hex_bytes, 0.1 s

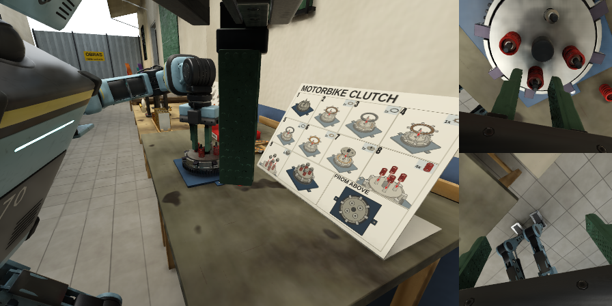R -4 54 60, 0 100 0, -14 0 -99, 110. L -82 218 611, -1 100 0, 94 1 -35, 31. Base. Camera 307, 0 36 93, 100 -1 0

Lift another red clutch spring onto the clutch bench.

8008008008008008000007FC80280C800800800B71800800800
